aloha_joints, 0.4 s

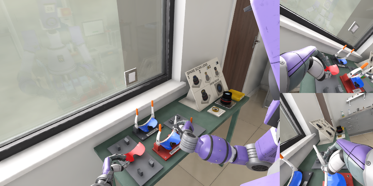R joints 21 16 -27 108 -50 -96 139, 475 -271 96, 79 -25 -56, -24 -97 8, 17, tips 16 30 124, 24 62 126, 6 62 126, -10 40 62. L joints 42 28 -23 76 97 -53 5, 536 82 116, -17 -89 -42, -98 19 0, 16, tips 15 -31 124, 23 -62 125, 6 -62 125, -10 -40 66. Torso joints 509. Base. Camera 137 398 759, 57 -64 -51, -77 -64 -6
[0.734, 0.494, -0.410, 1.324, 1.689, -0.922, 0.085, 0.16, 0.015, -0.031, 0.124, 0.023, -0.062, 0.125, 0.006, -0.062, 0.125, -0.010, -0.040, 0.066, 0.372, 0.271, -0.479, 1.887, -0.869, -1.679, 2.422, 0.17, 0.016, 0.030, 0.124, 0.024, 0.062, 0.126, 0.006, 0.062, 0.126, -0.010, 0.040, 0.062, 0.509, 0.000, 0.000, 0.000]

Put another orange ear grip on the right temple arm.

[0.735, 0.494, -0.412, 1.326, 1.685, -0.920, 0.089, 0.17, 0.015, -0.031, 0.124, 0.023, -0.062, 0.125, 0.006, -0.062, 0.125, -0.010, -0.040, 0.066, 0.246, 0.378, -0.413, 2.051, -0.817, -1.648, 2.439, 0.16, 0.015, 0.032, 0.124, 0.024, 0.062, 0.126, 0.006, 0.062, 0.126, -0.010, 0.040, 0.066, 0.509, 0.000, 0.000, 0.000]
